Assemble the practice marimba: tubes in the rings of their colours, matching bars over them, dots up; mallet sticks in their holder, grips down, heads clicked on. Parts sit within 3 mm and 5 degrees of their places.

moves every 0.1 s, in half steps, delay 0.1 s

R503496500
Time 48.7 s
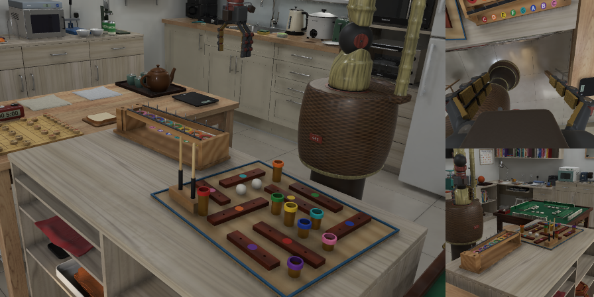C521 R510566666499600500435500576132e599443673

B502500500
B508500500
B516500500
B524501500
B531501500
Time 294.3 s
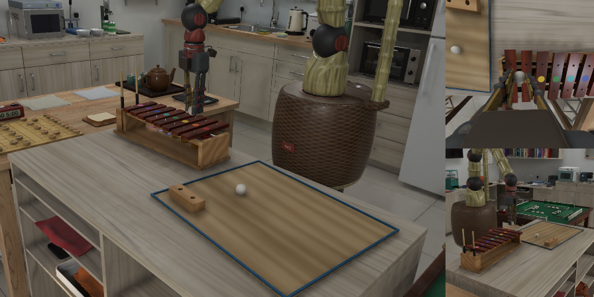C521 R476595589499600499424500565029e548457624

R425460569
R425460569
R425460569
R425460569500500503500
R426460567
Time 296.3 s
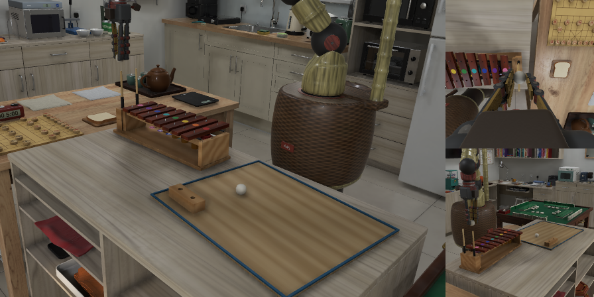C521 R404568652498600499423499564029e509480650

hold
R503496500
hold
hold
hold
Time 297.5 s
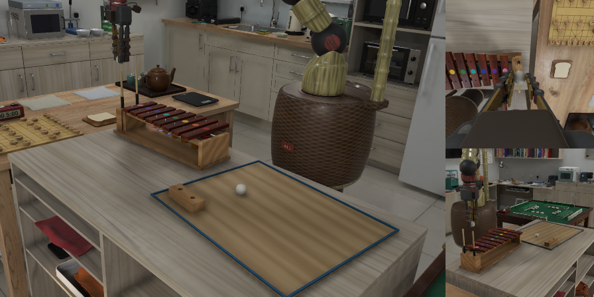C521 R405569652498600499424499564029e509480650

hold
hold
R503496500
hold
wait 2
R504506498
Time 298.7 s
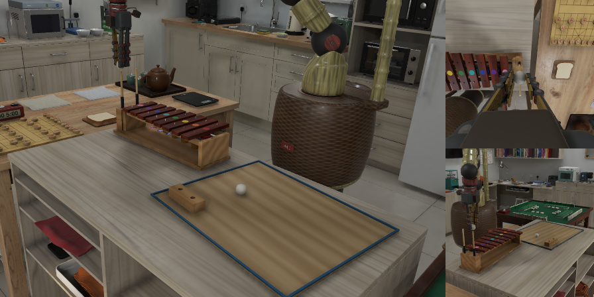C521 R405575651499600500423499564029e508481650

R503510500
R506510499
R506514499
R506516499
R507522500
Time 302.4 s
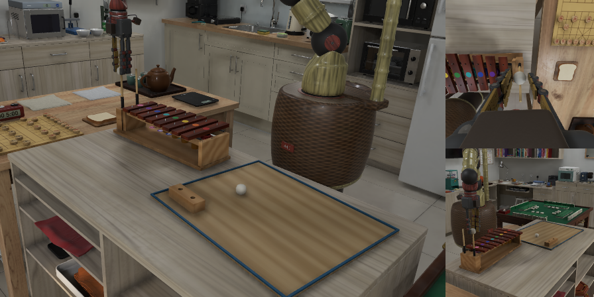C521 R405580651499600499424500564041e507483650

R508448496
R518440486
R537450463
R558468441500500500504
R573492424
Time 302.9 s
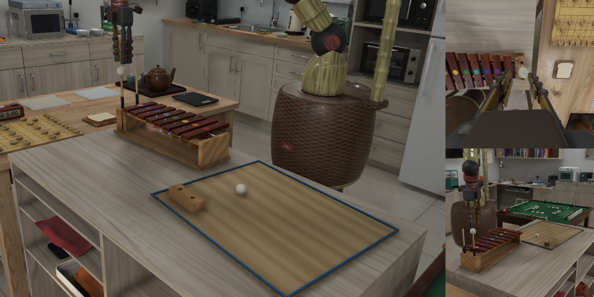C521 R408569647499600499424499564041e512477648

R578508421
R578522421
R574526423
R574530423
R577530422
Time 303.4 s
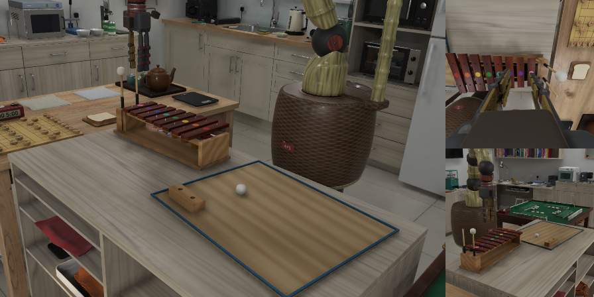C521 R427573627498600500424499564045e526465639

R577530422
R577530422
R577532422
R575532424
R574532423
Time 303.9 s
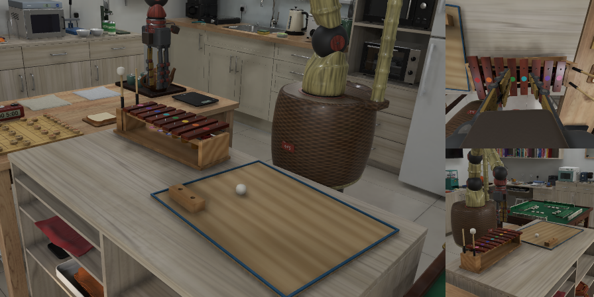C521 R447582606498600500424499565045e536461631

R574532423
R574532423
R575532424
R577532422501498498500
R575532421
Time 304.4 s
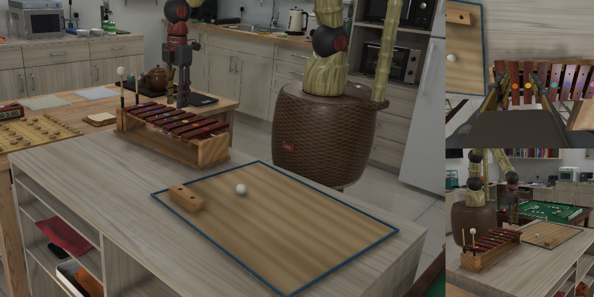C521 R467592585499600500424499565045e543460622

R574532423498500499500
R574532425
R573532424
R574534425
R573534424
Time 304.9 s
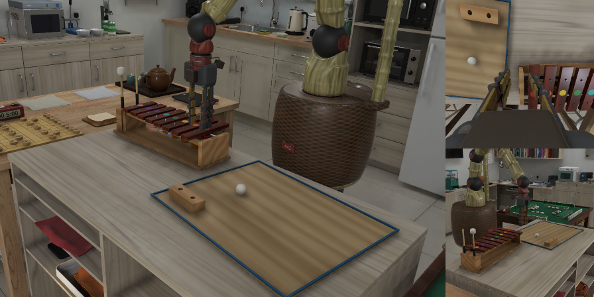C521 R487601564499600500423499564045e549461611

R573534424
R571536426
R570538427
R566542430
R563544434
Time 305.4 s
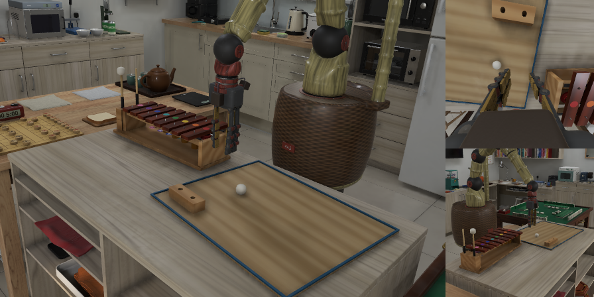C521 R506612544499600501423499564045e554466598

R551544448
R534542463
R519534481
R506526495
R502512501
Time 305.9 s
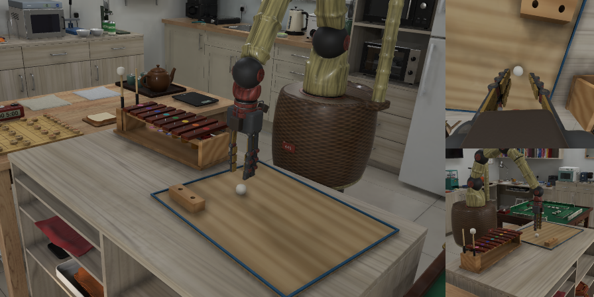C521 R518624531499600500423499564045e556474587

hold
hold
hold
hold
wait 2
R496496505
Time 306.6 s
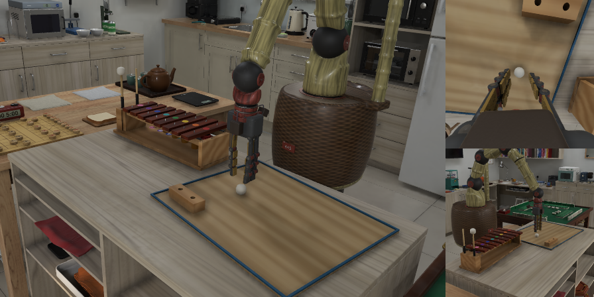C521 R519626531500600500423500564045e555475586

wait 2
R500496503
hold
R500498503
R502508504
R505522504501498498500
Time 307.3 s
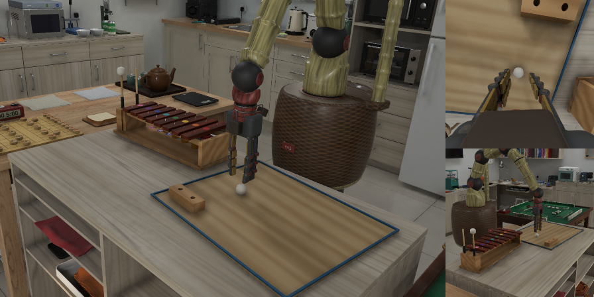C521 R518626531500600500423500564045e555475587

R505532504
R500536503500500500500
R500532503
R500524503
R502510504
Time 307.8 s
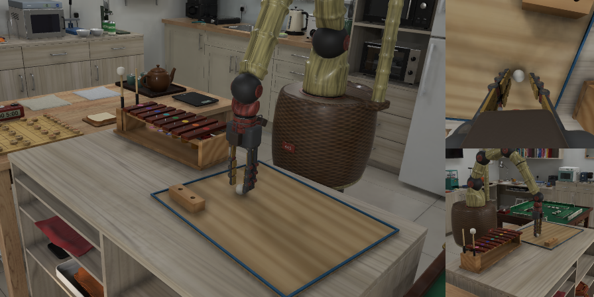C521 R518634531500600501423500564045e553480583

hold
R500496503
R500496503500500500460
R499498502500500500460
R499496502500500500460
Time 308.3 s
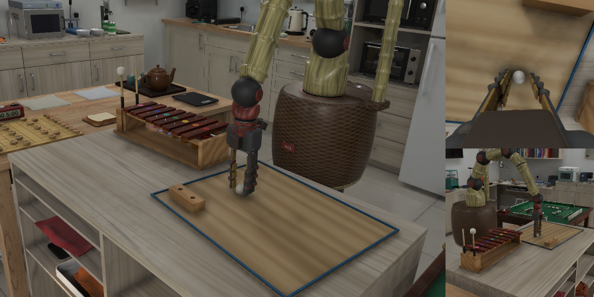C521 R519636532500600500423500564045e552482582

hold
hold
R500496503500500500460
R500496503500500500463
hold
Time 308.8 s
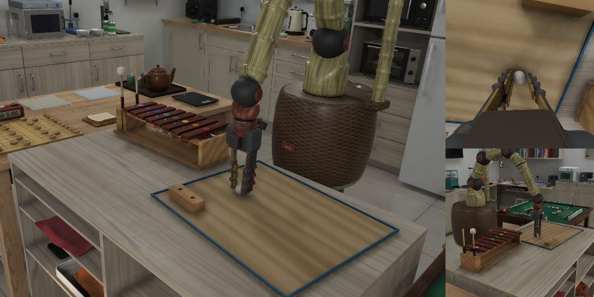C521 R519636531500600501423500564030e552482582

hold
hold
hold
R500484503
R499468504
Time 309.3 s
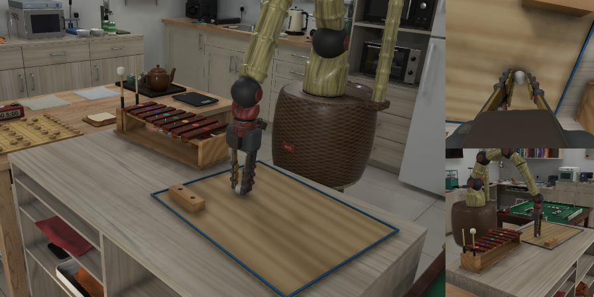C521 R519636531500600501423500564029e552482582

R488444516
R478430533
R462426552
R451432568500500500500
R443440575
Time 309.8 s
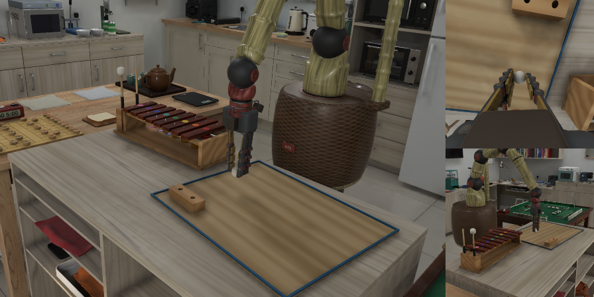C521 R514622538500600500423500564029e554472591

R441446578
R441452581
R440456582
R439460584
R439460584
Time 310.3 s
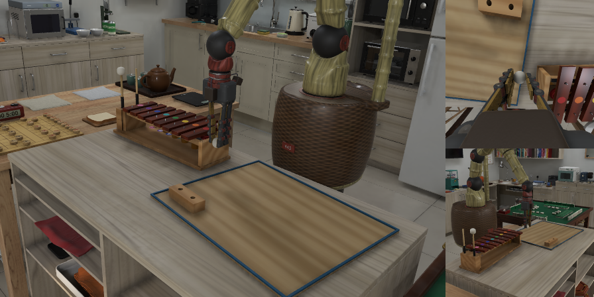C521 R498609558500600500423500564029e551463607

R439460584
R437460583
R438460586
R438460586
R437460583
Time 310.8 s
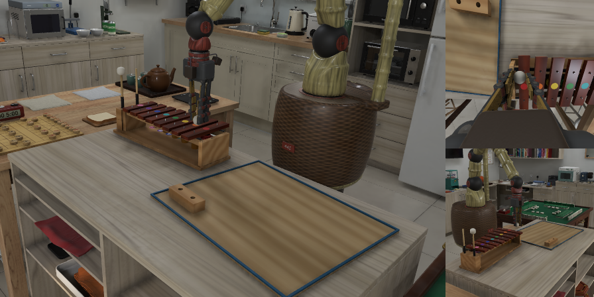C521 R482599580500600500423500564029e548459619

R437460583
R439462584
R439460584
R440460582
R438460581
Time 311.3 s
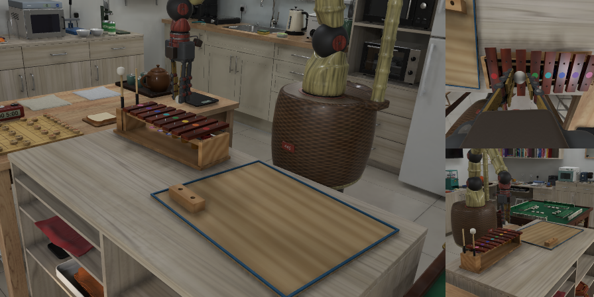C521 R465589602500600500423500564029e544457630

R438460581500500503500
R440462582
R440460582
R443460582
R441460581
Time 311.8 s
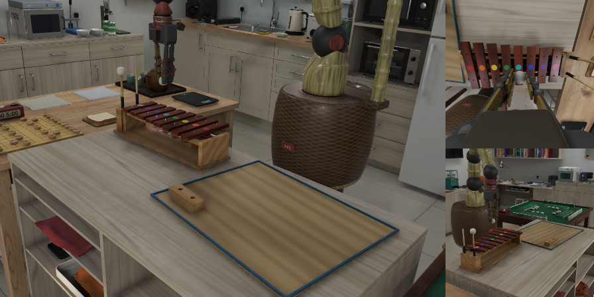C521 R447579623499600499423500564029e538458639

R441462581
R441462581
R443462582
R443464582
R441470581
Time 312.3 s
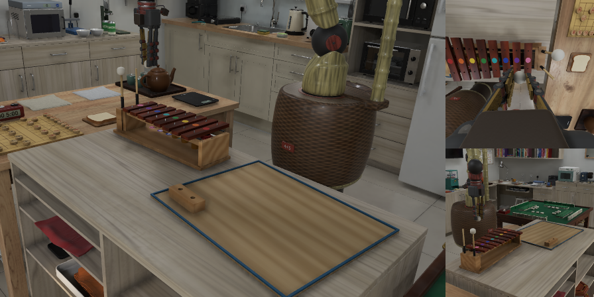C521 R431570645499600499423500564029e529462647

R446480574
R454488566
R469502546
R483516527
R495520511
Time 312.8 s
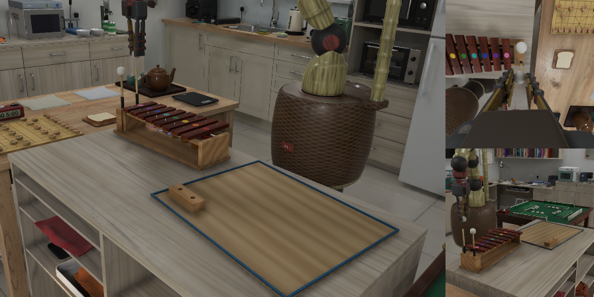C521 R416566664499600500423500564029e519470655

R500514503499502502500
R503506500
R504502501500500500500
hold
hold
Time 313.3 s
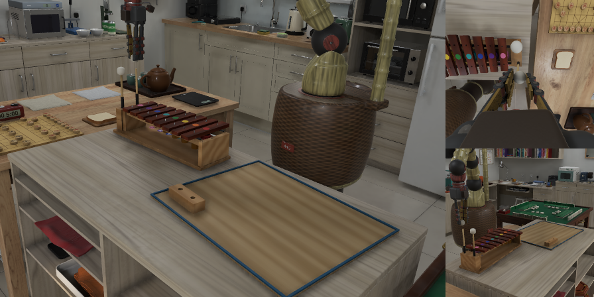C521 R415570665499600499423499564029e517472656

hold
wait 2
R507496498
R508494496
hold
hold
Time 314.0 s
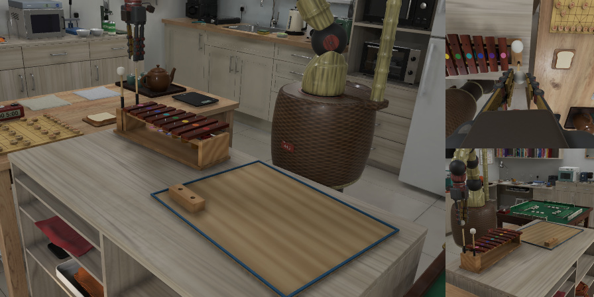C521 R416570665499600500423499564029e517472656

hold
hold
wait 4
R506506499
R507514498
R507518498
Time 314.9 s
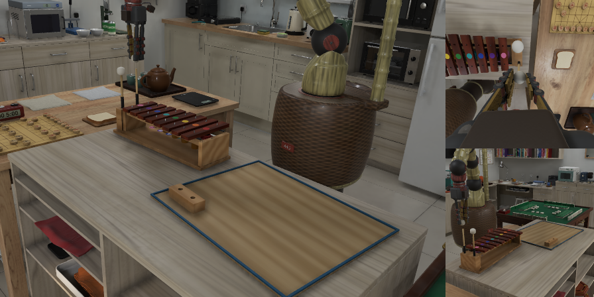C521 R416571665499600500423499564029e517472656

R504514498
R506512499
R506510499
R504510501
R503510500
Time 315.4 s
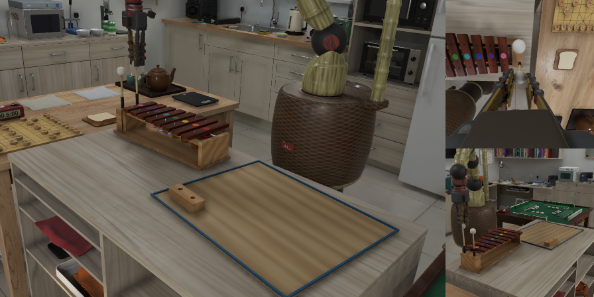C521 R416576664499600500423500564029e517473656

R503512500
R506516499
R507520500
R510526500
R510532500
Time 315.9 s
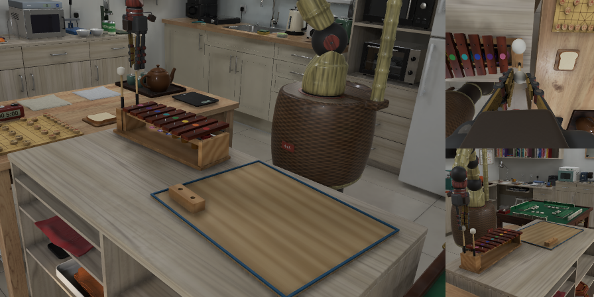C521 R416578664498600500423499564029e516474656

R508538499
R508532499
R508530499
R506518499
R504504498
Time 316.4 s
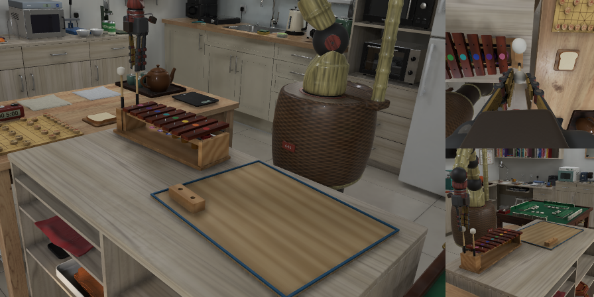C521 R417580664497600500423498564029e516475656

R503490500
R503478500
R506476499
hold
hold
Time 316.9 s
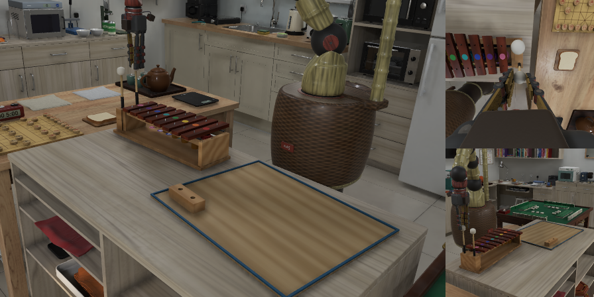C521 R416577664499600500423500564029e516474656

hold
hold
hold
hold
hold
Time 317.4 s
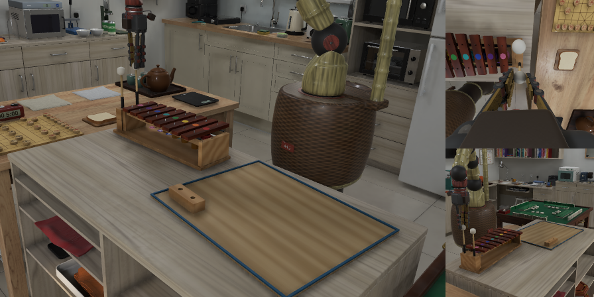C521 R416577664499600500423500564029e516474656

R504500501
R504506501
R504508501
R503506500499500502512
hold
R504498501
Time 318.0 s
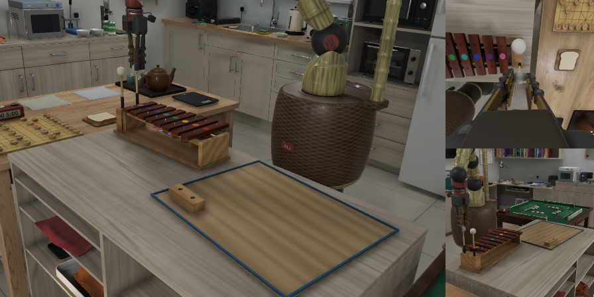C521 R416579664499600499423499564029e516474656

hold
hold
hold
R503494500
R503482500
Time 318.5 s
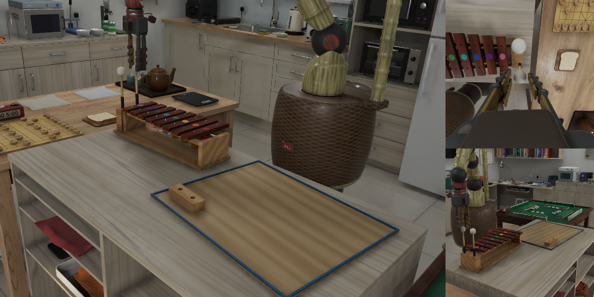C521 R417580665498600499423499564041e516474656

R506466499
R511444498
R524432498
R547432497
R570444496501500498540
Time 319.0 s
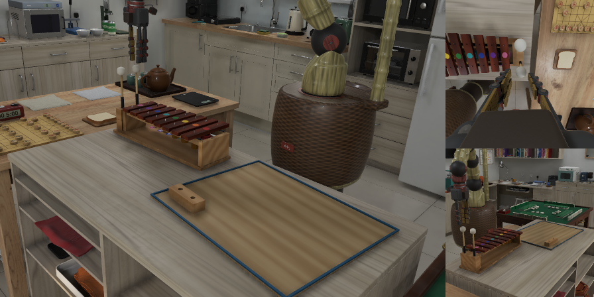C521 R418570664498600499423499564041e520469656

R571460495501500498540
R562474493500500500540
R558484495498500499540
R560482496500500497540
R565480496501500498540
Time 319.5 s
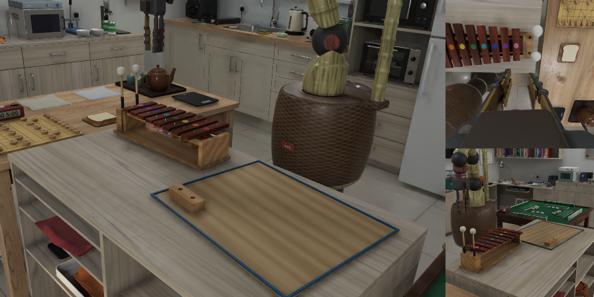C521 R435561663498600499423499564044e535458654

R565478496500500500540
R552482496
R537488497
hold
R506496499
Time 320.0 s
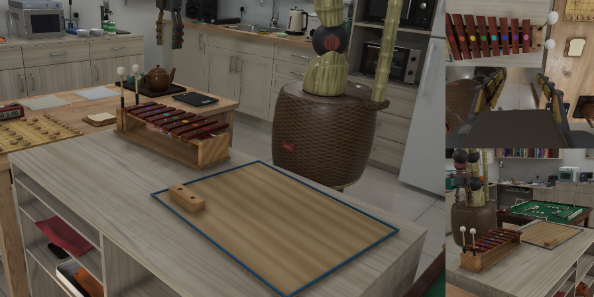C521 R449557662498600499423499564085e547451653

hold
hold
hold
R504496501
hold
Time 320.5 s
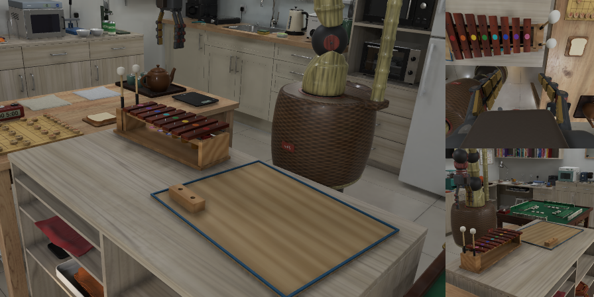C521 R449557662498600499423499564090e548451653

hold
hold
hold
hold
hold
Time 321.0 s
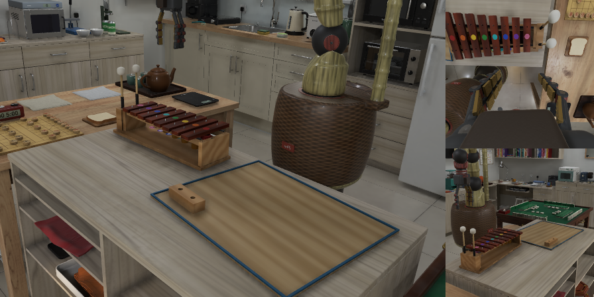C521 R449557662498600499423499564090e547451653

hold
hold
hold
hold
hold
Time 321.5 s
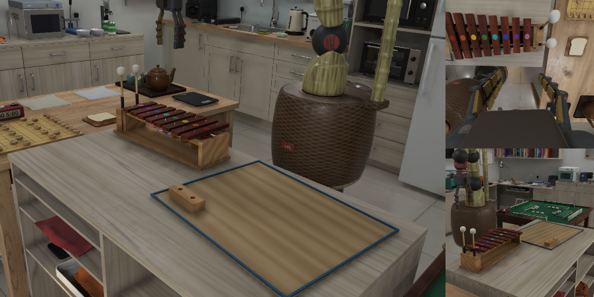C521 R449557662498600499423499564090e548451653

done
